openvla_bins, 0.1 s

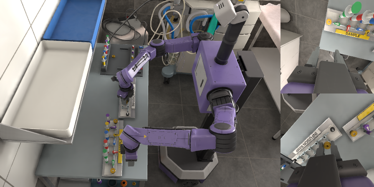R -86 45 1325, -4 62 78, -50 66 -55, 24. L -43 298 1041, -4 63 77, -5 -78 63, 50. Camera 1159, 4 -63 -78

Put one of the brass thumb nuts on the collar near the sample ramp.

129 135 129 128 128 128 1 128 128 128 128 128 128 135
